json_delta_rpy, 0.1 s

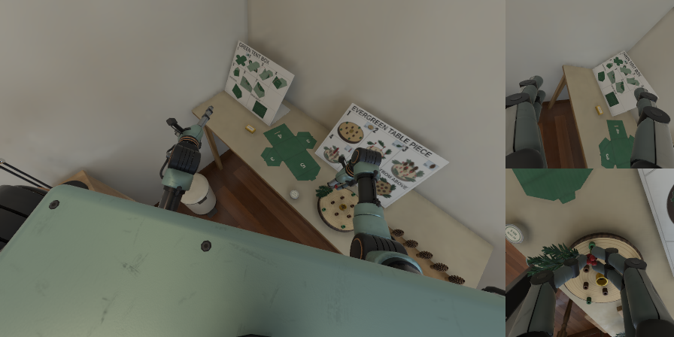R 505 -271 96, -2 3 -100, 44 -90 -4, 5, tips 0 -12 144, 12 11 146, -12 10 146. L 514 331 350, 86 34 -38, 49 -73 47, 126, tips 0 75 145, 12 -74 147, -12 -74 147. Base. Camera 115 15 873, 45 11 -89, 24 -97 0

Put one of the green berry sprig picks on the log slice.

{"right": {"position": {"x": 0.0, "y": -0.1, "z": -3.0}, "rotation": {"roll": -0.5, "pitch": -0.1, "yaw": -0.5}, "grip": 0.00}}
